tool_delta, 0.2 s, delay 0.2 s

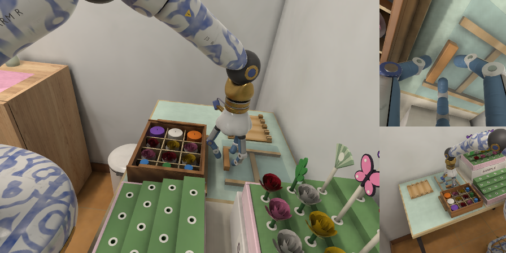R 142 406 482, 5 100 0, 99 -5 -9, 39, tips 0 -27 147, 24 14 146, -24 14 147. Base. Camera 1247, 4 55 83, 100 -8 0

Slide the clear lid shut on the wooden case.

R500499507500500500499t500501500i499500500m501499500
